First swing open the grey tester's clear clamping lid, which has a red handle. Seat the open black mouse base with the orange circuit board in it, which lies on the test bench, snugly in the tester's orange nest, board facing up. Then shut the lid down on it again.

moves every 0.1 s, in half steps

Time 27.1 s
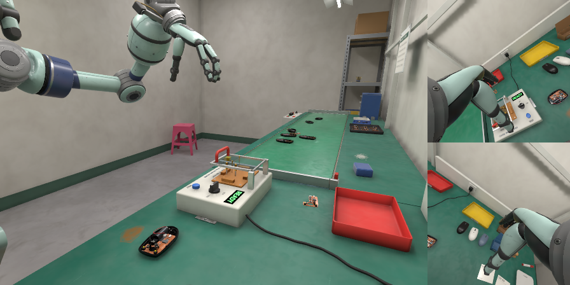C514 R440490322499600500588500452096t515488623i521606624m504606625r487607622e372442264 L486498418500600500412500547096t515512623i521394624m504394625r487393622e422505476

R497500501 L494500503
Lm500502500
Li498500500m500519499r500511501
Li496500500m500544485r500542494
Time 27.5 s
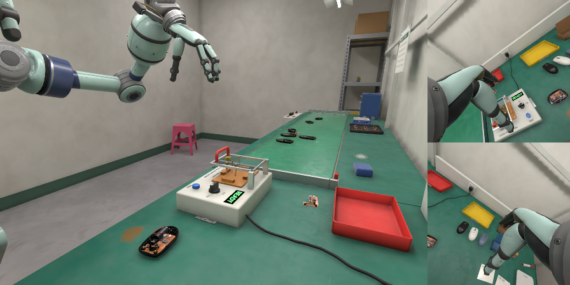C514 R440490322499600500587501452096t515488623i521606624m504606625r487607622e372442264 L485498418500600500412500547096t515512623i520394624m504407625r487401622e422505476

Li495500500m501555462r502563467
Lm502540457r503550448
Li498500500m502517470r502522457
Lr501502478
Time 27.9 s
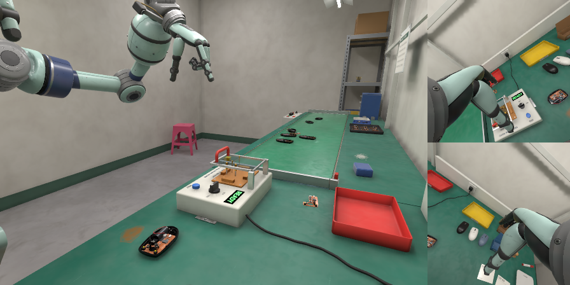C514 R440490322499600500587501452096t515488623i521606624m504606625r487607622e372442264 L485498418500600500412500547071t515512623i516395624m506457580r490460572e422505476

Lm500501494r500500492
Li499500500m500500495r500500496
L500512512498502495500t500497501i500504501r500500498
L508530527494502490500t500493502i500507502
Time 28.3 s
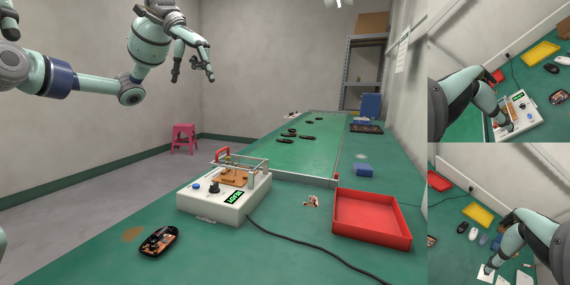C514 R440490321499600500587501452096t515488623i521606624m504606625r487607622e372442264 L486499419502600499412503548069t515511624i515397625m506457574r490460566e422507475

L515550544492502486500t500490501i500509501
L519562558490500481500t500489500i500510500
R496498503 L521568566489500478500t500490500i500510500
L521570566489500478500t500490500i500510500
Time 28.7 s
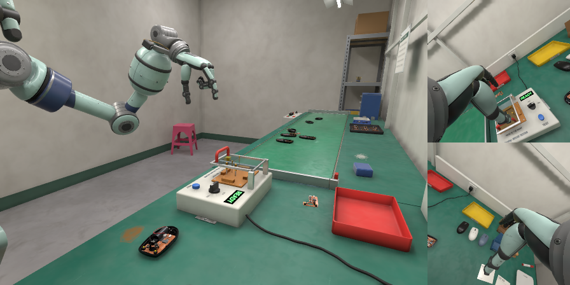C514 R440490322499600500587501452096t515488623i521606624m504606625r487607622e372443264 L492513431516598490414519547049t515497625i515410625m506457574r490460566e417532469

L521570566489500478500t500490500i500510500
L522572564489500478500t500489500i500511500
L525576559490500481500t500490500i500511500
L527580551491500484500t500490500i500511500
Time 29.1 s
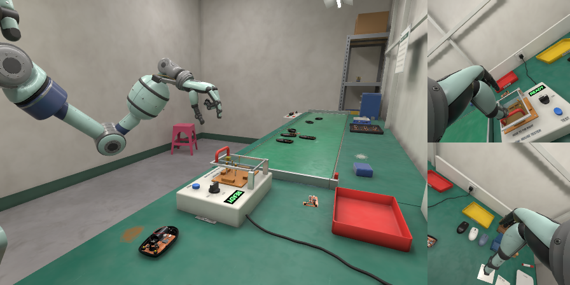C514 R440490322499600500587501452096t515488623i521606624m504606625r487607622e372442264 L498530444531593482418536545029t515484625i515424626m506457574r490460566e407549462

L527580535493500487500t500491500i500505500
L526576512498500492500t500502500
L522562498500500496500t500494498i501510498m500500499r500500499
L515544494t500499500i500502500m500499500r500499500
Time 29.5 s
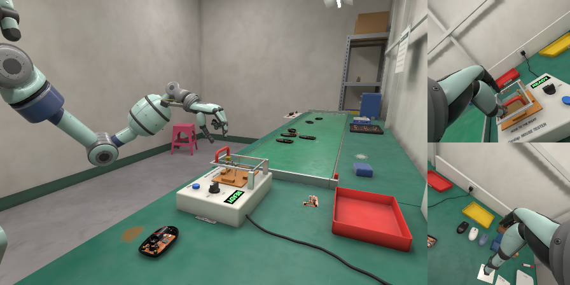C514 R440490322499600500587501452096t515488623i521606624m504606625r487607622e372442264 L504545446536591480420541545019t515478624i516433625m506457574r490460566e402556456

L507524495t500497500i500502500r500500501
L501508498t500491499i500507499m500500499r500500498
Lt500499500i500498500m500500501r500501500
L497498501m500500501
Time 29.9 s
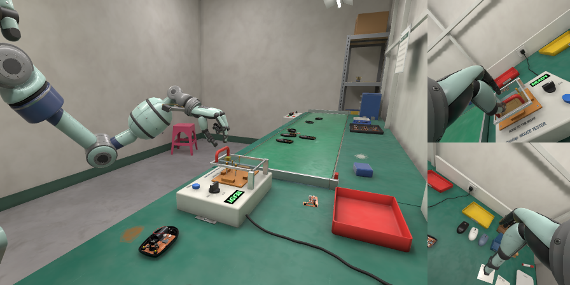C514 R440490322499600500587501452096t515488623i521606624m504606625r487607622e372442264 L504547446536591480420541545014t515474624i516433625m506456574r490460565e401557455

Li499494501r500500501
hold
hold
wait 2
L495498502
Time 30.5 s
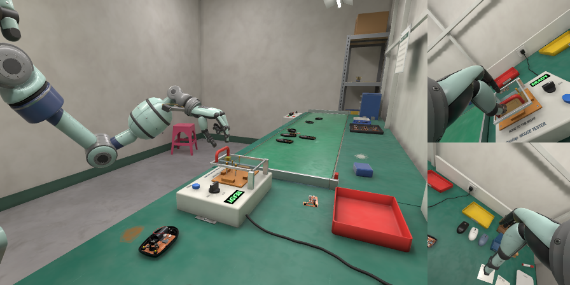C514 R440490322499600500587501452096t515488623i521606624m504606625r487607622e372442264 L504547446536591480420541545019t515477624i515429626m506456574r490460566e401557455

hold
L496498503
hold
hold
L503514499t500498500i500503500
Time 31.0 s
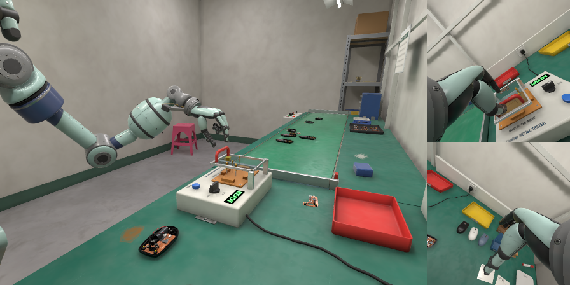C514 R440490322499600500587501452096t515488623i521606624m504606625r487607622e372442264 L504547446536591480420541545019t515477624i515429626m506456574r490460566e401557455

L507530495t500495500i500506500
L507534495i500506500
L505528496t500496500i500506500
L501516498t500496500i501506500
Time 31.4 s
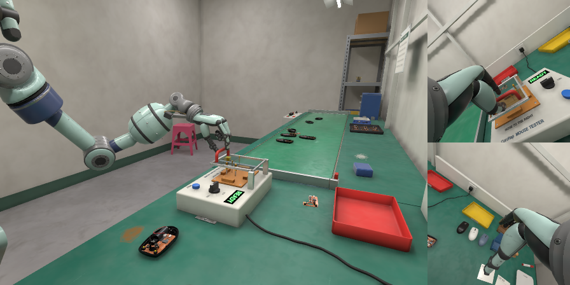C514 R440490322499600500587501452096t515488623i521606624m504606625r487607622e372442264 L506553445536591480420541545011t515472624i515436626m506456574r490460566e400559453

Lt500496500i501506500
Lt500496500i501506500
Lt500496500i501506500
Lt499496500i500506500
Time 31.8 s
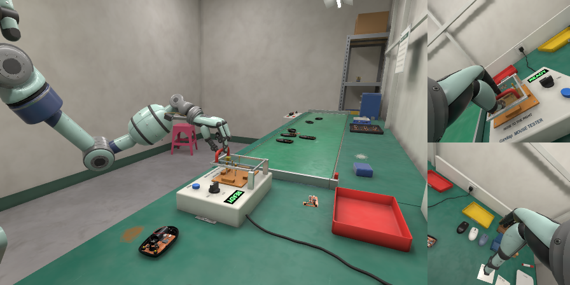C514 R440490322499600500587501452096t515488623i521606624m504606625r487607622e372442264 L506554445536591480420541545003t515467624i516442626m506456574r490460566e400559453

Lt500496500i500501499
L500492500t500496500
L502482501501500503500t500496500
L506468497503500506500t500498499i500504499
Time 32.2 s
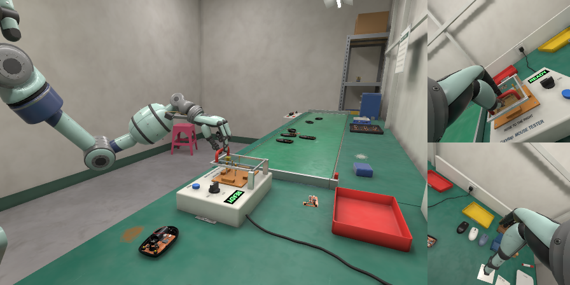C514 R440490322499600500587501452096t515488623i521606624m504606625r487607622e372442264 L506553445535592481420540545000t515465625i516443625m506456574r490460566e401558454

L512458491504500509500t500491497i501510497m500500498r500500499
R497498501 L524448486507502513500t501485495i502515495m500500497r500500497
L531442481508502514500t502483494i503515494m500500497
L541438475509500516500t502482494m500500497r500500497
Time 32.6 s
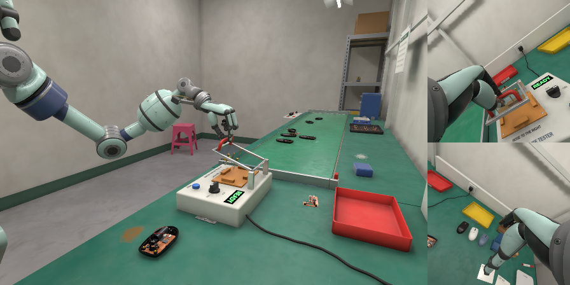C514 R440490322499600500587501452096t515488623i521606624m504606625r487607622e372442264 L511543442526595485417530547000t515464625i516446625m506456572r490460563e411549458

L550444470509500516500m500500497r500500497
L558452465509500516500t502484494m500500497
L560462462509500516500m500500497r500500497e590420474
L560474465509500516500
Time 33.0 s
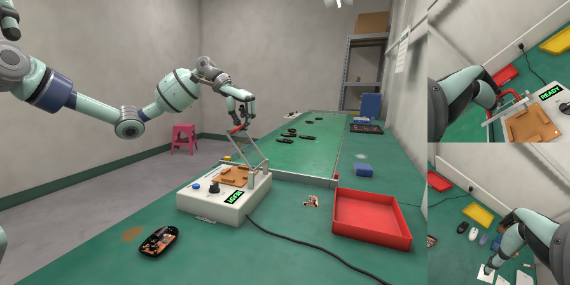C514 R440490322499600500587501452096t515488623i521606624m504606625r487607622e371442264 L523533435513599492414515549000t515462624i518447625m506456568r490460560e428532459

L560482465510500515500t502487495m500500497r500499497
L558492465508500514500
L555498466508500511500m500500497r500499498
L549504469506500510500
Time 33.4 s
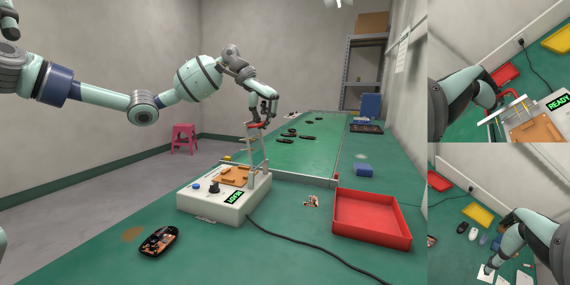C514 R440490321499600500587501452096t515488623i521606624m504606625r487607622e371442264 L536531428501600499413501549000t516461623i518448624m506456565r490459557e442519448

L538506475507500508500
L526506482506500506500m500499499r500498499
L516504488503500504500
L507504492
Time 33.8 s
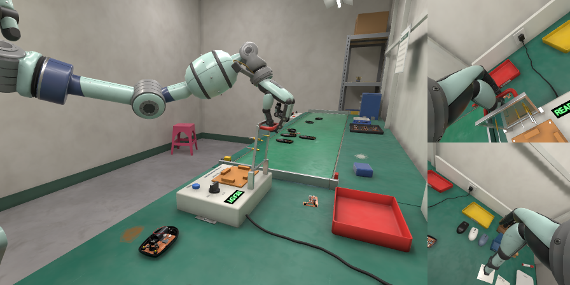C514 R440490321499600500587501452096t515488623i521606624m504606625r487607622e371442264 L543533424494600503413493549000t516462623i518449624m506455563r490457556e449512439

L503502495
hold
L496500498498500499500
hold
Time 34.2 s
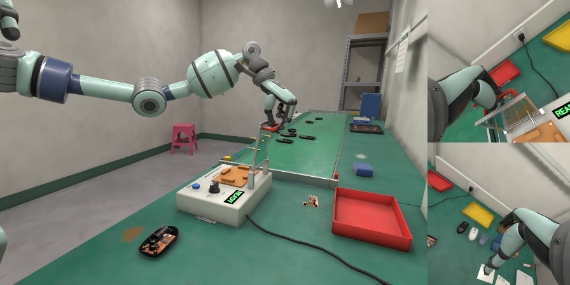C514 R440490322499600500587501452096t515488623i521606624m504606625r487607622e371442264 L544533424493600504413492549000t516462624i518449624m506455563r490457556e450511438

L496500498
Lt502489496i501508497
Lt501496499i500503499
Lt500501500i500499500
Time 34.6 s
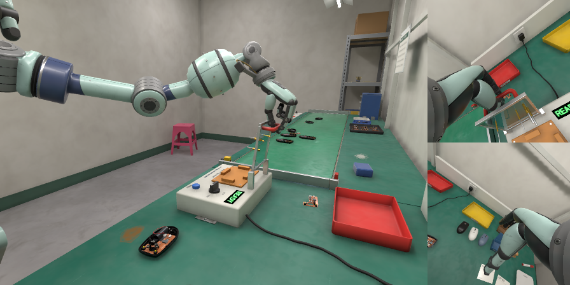C514 R440490322499600500587501452096t515488623i521606624m504606625r487607622e371442264 L544533424493600504413492549000t516463624i518449624m506455563r490457556e450511437

L496498498
L496496498i500499500
L496490498t500499499i500499500
L499484497t501500499i500497500
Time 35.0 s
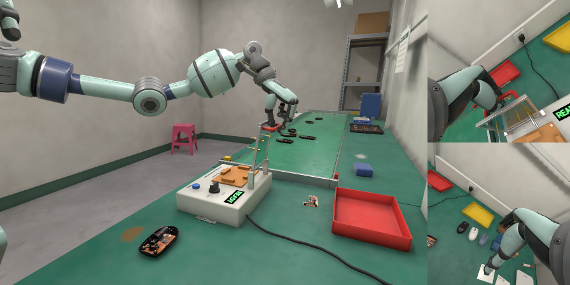C514 R440490322499600500587501452096t515488623i521606624m504606625r487607622e371442264 L545532423494600503413493549001t515467625i518448624m506455563r490457556e450510437

L504468493t500503499i499492501m500501503r500501502
L506450489t500506499i498487501m500501507r500501505
L489442478499498497500t499510499i498485501m500501507r500501505
L469444465499496497500t499512500i498485500m500500504r500501505
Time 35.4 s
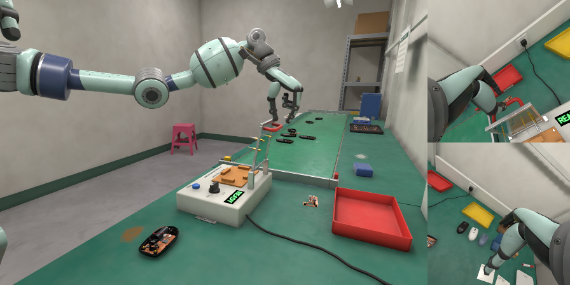C514 R440490321499600500587501452096t515488623i521606624m504606625r487607622e371442264 L546523420495600502413494549014t515475624i516435625m506456569r490458560e452505434

L451476460499496497500t500511500i499487500m500500502r500501505
L438510459497496496500t500511501i499488500m500500504r500501504
L427536458496496498500t500511500i500489500r500501503
L421548457t500511500i500489500
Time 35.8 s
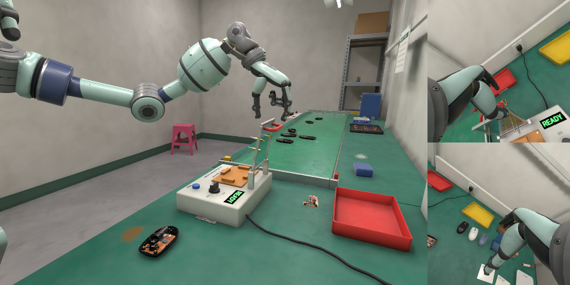C514 R440490322499600500587501452096t515488623i521606624m504606625r487607622e371442264 L534523411498600502411497546036t515489624i515419625m506456573r490459565e447517440

L418554453498498499500t500508500i500491500
L417556455498498499500
L417558455497498501500
L417558455497498501500
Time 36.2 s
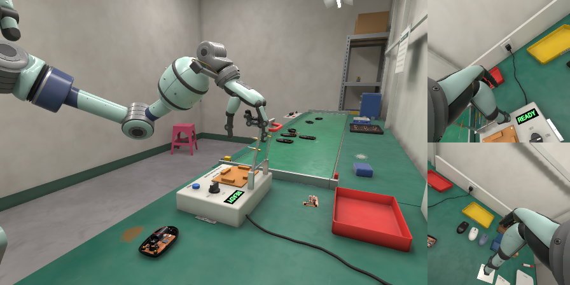C514 R440490322499600500587501452096t515488623i521606624m504606625r487607622e372442264 L518534401499600502411498545049t515497624i515410625m506456574r490460566e437532446

L418558453498498499500
L420556454498498499500
L420556454
L419554456497498501500
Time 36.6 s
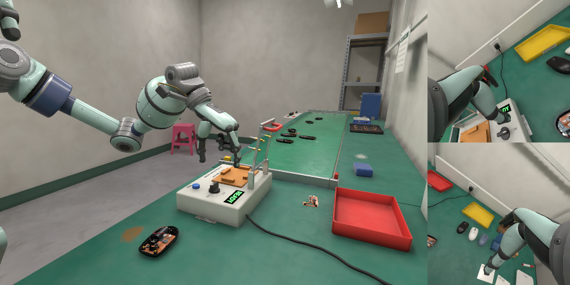C514 R440490322499600500587501452096t515488623i521606624m504606625r487607622e372442264 L501547390500600501410500543049t515497624i515410625m506456574r490460566e427543448

L419554456498498499500
L419554456498498499500
L420554454
L422554455498498499500
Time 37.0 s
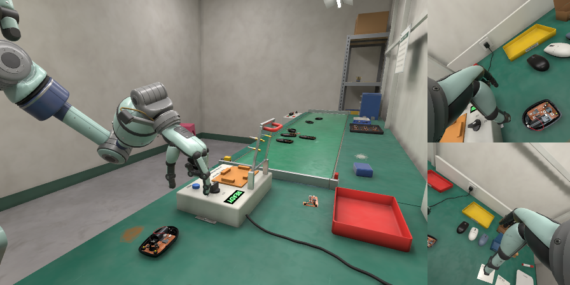C514 R440490322499600500587501452096t515488623i521606624m504606625r487607622e372442264 L484559380501600500409501542049t515497624i515410625m506456574r490460566e417553448

L425558457
L434562462
L449556472
L467544482
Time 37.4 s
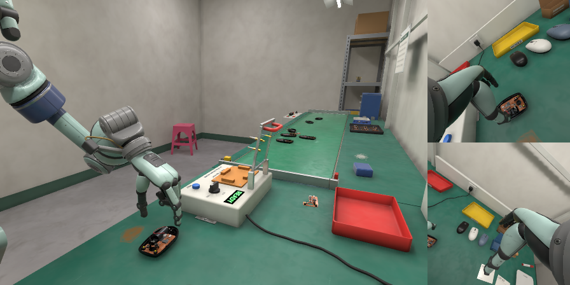C514 R440490322499600500587501452096t515488623i521606624m504606625r487607622e372442264 L471572372502600499409502541049t515497624i515410625m506456574r490460566e407560446

L481528489
L490512497
L496504500498500499500
hold
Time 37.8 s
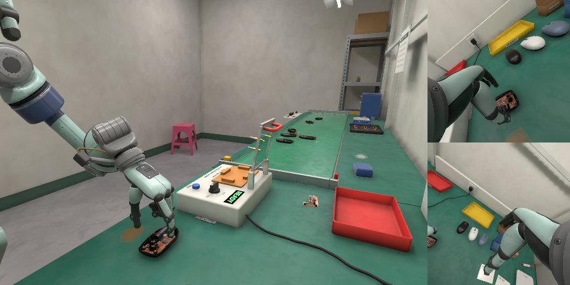C514 R440490322499600500587501452096t515488623i521606624m504606625r487607622e372442264 L468576370502600499409502541049t515497624i515410625m506456574r490460566e404562446

hold
hold
L496512491t500496500i500503500
L494528478t500495500i500506500
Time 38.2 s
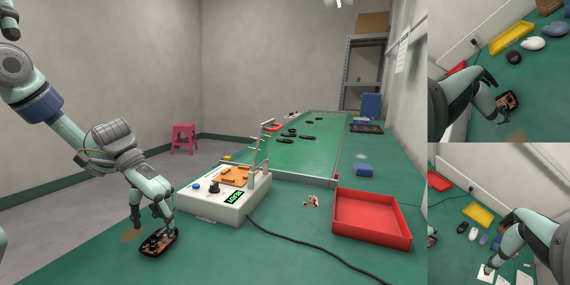C514 R440490322499600500587501452096t515488623i521606624m504606625r487607622e372442264 L468577369502600499409502541048t515496624i515411625m506456574r490460566e403562446

L492534477t500499500i500502500
L494532485t500499500
L495526493i500499500
L496518498
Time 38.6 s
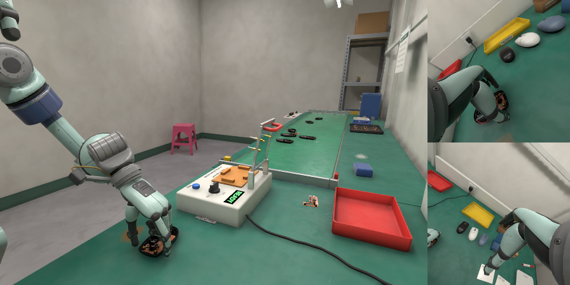C514 R440490321499600500587501452096t515488623i521606624m504606625r487607622e371442264 L467584365502600499409502541044t515493624i515413625m506456574r490460566e401565443

L497510501
hold
hold
L498496504t500498500i500502500
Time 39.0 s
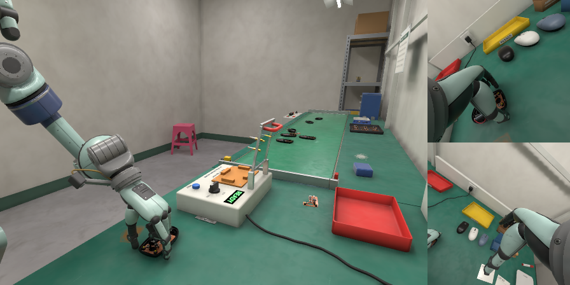C514 R440490322499600500587501452096t515488623i521606624m504606625r487607622e372442264 L467585365502600499409502541043t515493624i515413625m506456574r490460566e400565443

L498492504t500495500i500506500
Lt500495500
Lt500496500i500505500
Lt500496500i500505500
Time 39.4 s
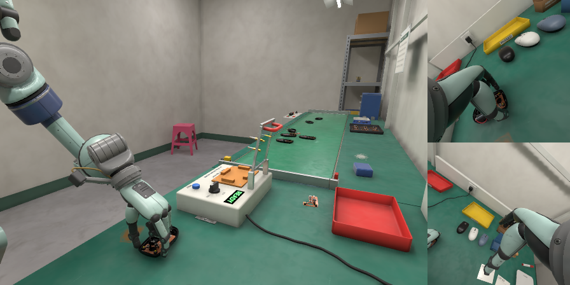C514 R440490322499600500587501452096t515488623i521606624m504606625r487607622e372442264 L467584365502600499409502541035t515488624i515420625m506456574r490460566e401565443

Li500505500
Lt500496500i500505500
Lt500497500i500503500
L497498501t501492499i501507499m500500498r500500498
Lt501487499i501512499m500500497r500500497
Lm500500497r500500497
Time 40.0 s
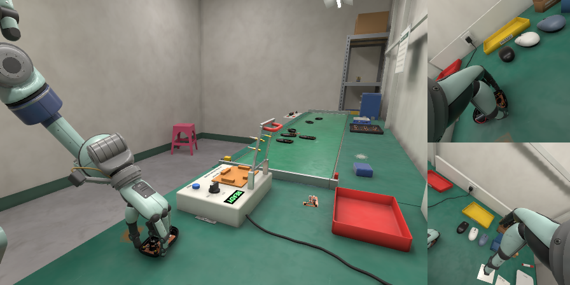C514 R440490322499600500587501452096t515488623i521606624m504606625r487607622e372442264 L467584365502600499409502541032t515486624i515422625m506456572r490460564e401565443

Lt501486498i501514498m500500497r500500497
Lm500500497r500500497
Lm500500497r500500497
L499496502m500500497r500500497
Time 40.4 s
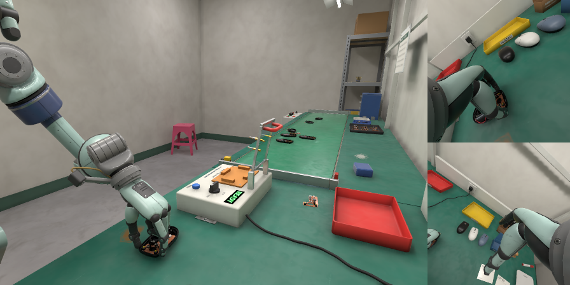C514 R440490322499600500587501452096t515488623i521606624m504606625r487607622e372442264 L467584365502600499409502541031t515486624i515423625m507456568r490460560e401565443

L499480502
L502460505m500500497r500499497
L508438518500502500500
L517422532500504500500m500500497
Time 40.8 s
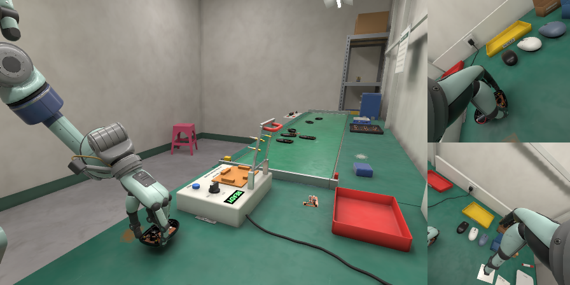C514 R440490321499600500587501452096t515488623i521606624m504606625r487607622e372442264 L468576367502600499409502542031t515486624i515423625m507456565r490459557e404563443

L528418549500506500500m500499498r500499499
L537426566502506501500e544464519
L545446581502506501500e528466529
L549468590500504500500
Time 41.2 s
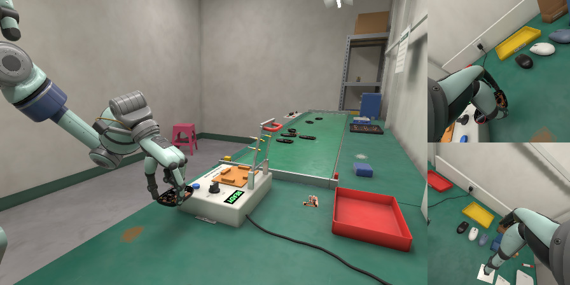C514 R440490322499600500587501452096t515488623i521606624m504606625r487607622e371442264 L476561380502600499411502546032t515486624i515423625m507455563r490458556e411555450

L552486597500502500500
L553496599500502500500
L551498598500502500500
L552500597501502498500
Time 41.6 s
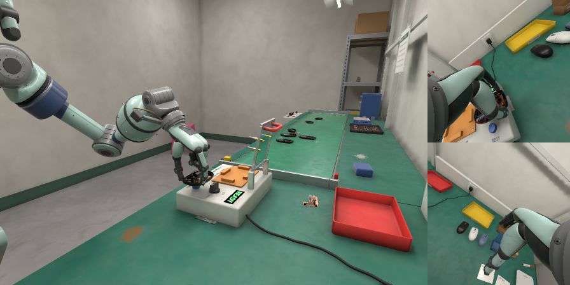C514 R440490322499600500587501452096t515488623i521606624m504606625r487607622e371442264 L488559401501600499412502548032t515486624i515423625m507455563r490458556e408549460

L552500597501502498500
L552500597
L557502592
L561506584e539476496
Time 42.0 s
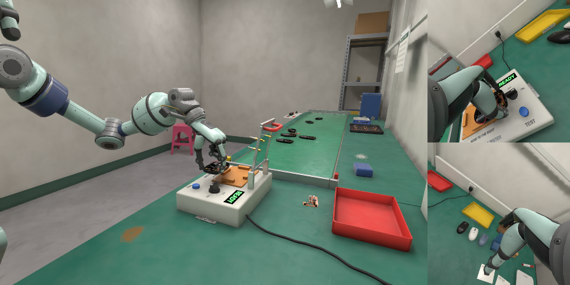C514 R440490322499600500587501452096t515488623i521606624m504606625r487607622e371442264 L500560421502600499413502549032t515486624i515423625m507455563r490458556e408544465

L557506567e542478489
L545508547
L525512525
L506516510
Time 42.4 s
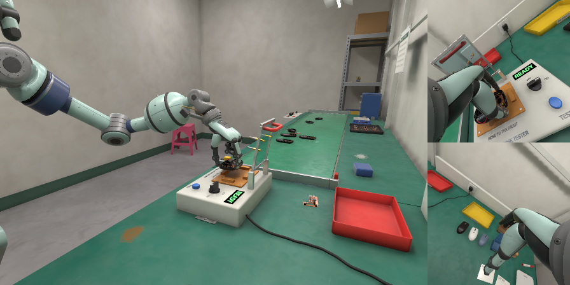C514 R440490322499600500587501452096t515488623i521606624m504606625r487607622e372442264 L510562432502600499413502549032t515486624i515423625m507455563r490458556e413541465

L498508504
L497502501
Lt500486499i502514498r500499500
L496500500500502500500
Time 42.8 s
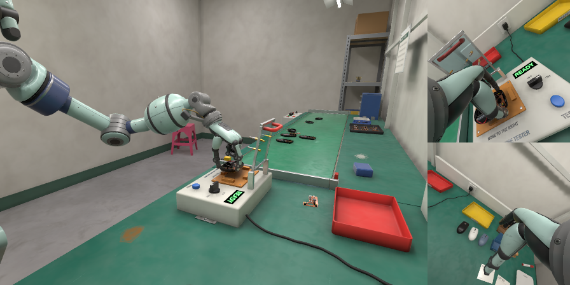C514 R440490322499600500587501452096t515488623i521606624m504606625r487607622e372442264 L511563433502600499413502548032t515486624i515423625m507455563r490458556e412542464

hold
L497498501
hold
L498498499
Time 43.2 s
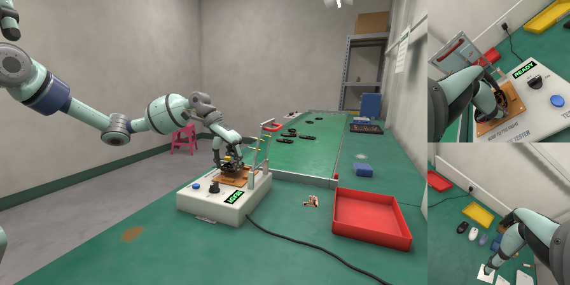C514 R440490322499600500587501452096t515488623i521606624m504606625r487607622e372442264 L511563432502600499413502549032t514485625i516423626m507455563r490457556e413541464

L506502494
L512506491
L509510491
L502512496
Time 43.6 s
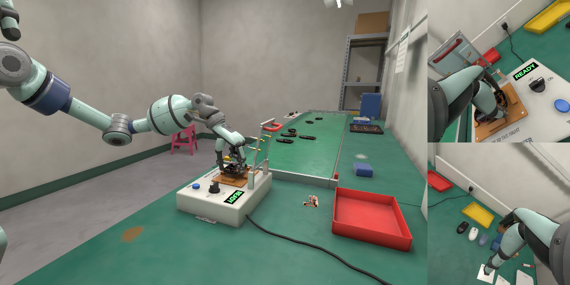C514 R440490322499600500587501452096t515488623i521606624m504606625r487607622e372442264 L513565431502600499413502549031t514485625i516423626m507455563r490457556e415541463

L497514501
L497514501
L497512501
L496510500
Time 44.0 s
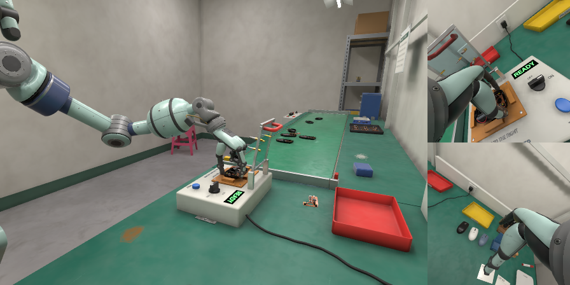C514 R440490322499600500587501452096t515488623i521606624m504606625r487607622e372442264 L513568430502600499413502549031t514485625i516423626m507455563r490457556e414542462

hold
L495502502
L496502503
Lt502486498
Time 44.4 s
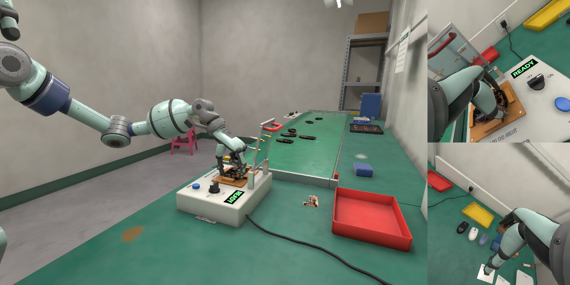C514 R440490321499600500587501452096t515488623i521606624m504606625r487607622e372442264 L513568430502600499413502549032t514485625i516423626m507455563r490457556e414543462

hold
hold
Lt501493499i500507499
Lt499500500i500501500
Lt499500500i500499500
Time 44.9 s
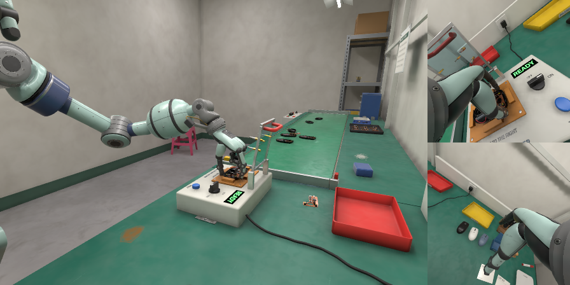C514 R440490321499600500587501452096t515488623i521606624m504606625r487607622e372442264 L513568430502600499413502549033t515486625i515422626m507455563r490457556e414543462

Lt499501500
Lt500501500i500499500
Li500499500
Lt500505500i500495500m500500501
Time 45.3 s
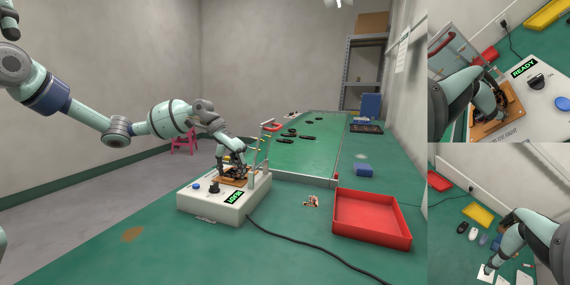C514 R440490322499600500587501452096t515488623i521606624m504606625r487607622e372442264 L513569431502600499413502549035t514488625i515420626m507455563r490457556e414543462

Lt500506500i500492500m500501505r500502505
Lt501504500i500494500m500500506r500503506
Li500498500m500500506r500503507
Lm500500506r500501505
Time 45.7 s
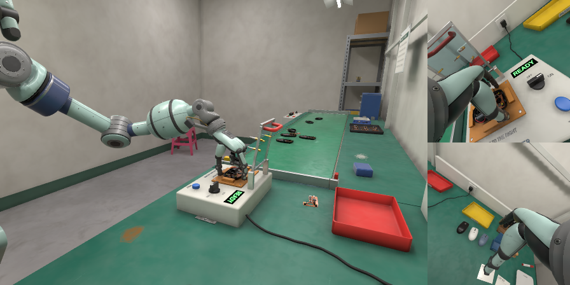C514 R440490322499600500587501452096t515488623i521606624m504606625r487607622e372442264 L513569431502600499413502549043t515493625i515413626m507456569r490460562e414543462

Lm500501505r500500504
hold
hold
L495478502t500498500i500503500
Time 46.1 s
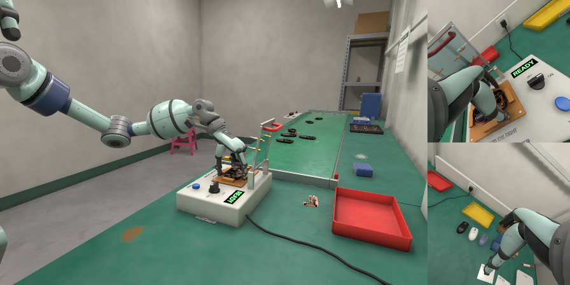C514 R440490322499600500587501452096t515488623i521606624m504606625r487607622e372442264 L513569431502600499413502549043t515493625i515414626m506457574r490460566e414543462

L491454504t500494500i500506500
L480430512t500491500i500509500
L468416521t500490500i500510500
L477404522499500502500t500490500i500511500
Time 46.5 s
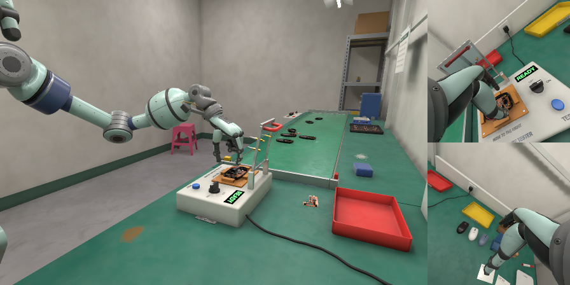C514 R440490321499600500587501452096t515488623i521606624m504606625r487607622e372442264 L510555433502600499413502549030t515485625i515423626m506457574r490460566e414538466

L492398519501500503500t500491500i500511500
L501394514503500504500t500491500i500511500
L503398511t500490500i500506500
L512410507501500503500t500493500i500506500
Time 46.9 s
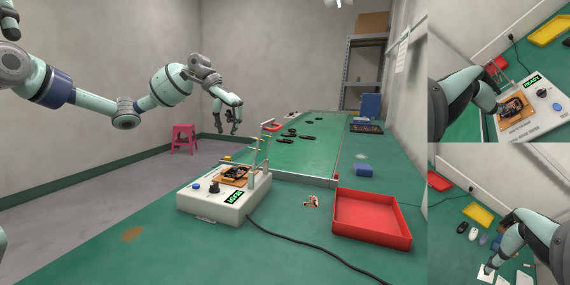C514 R440490321499600500587501452096t515488623i521606624m504606625r487607622e372442264 L510533436500600500413500549012t515473625i515436626m507457574r490460566e420526469

L522426501501500503500t500495500
L531442497501500503500t500498499i500504499
L542464489501500503500t500498500i500501500
L551480482t500498500
